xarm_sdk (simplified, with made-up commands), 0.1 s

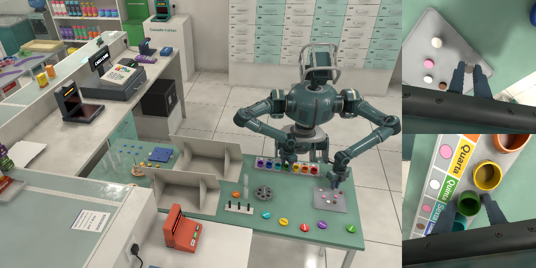R 307 -158 33, -1 0 -100, 86 51 -1, 50. L 467 79 40, 1 1 -100, -40 92 0, 16. Base. Camera 1723 -477 1335, -80 -10 -60, -9 99 -6
right.set_servo_cartesian([307.2, -158.1, 33.1, -179.6, -0.3, 120.6])
right.set_gripper_position(385)
left.set_servo_cartesian([467.4, 79.4, 39.9, 179.9, 0.5, -156.2])
left.set_gripper_position(127)
base.move(0.0, 0.0, 0.0)

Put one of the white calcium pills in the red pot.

right.set_servo_cartesian([307.2, -157.1, 39.1, -179.7, -0.3, 120.7])
left.set_servo_cartesian([448.6, 95.6, 75.9, 179.9, 0.5, -152.7])
left.set_gripper_position(106)
base.move(0.1, -0.2, 0.0)
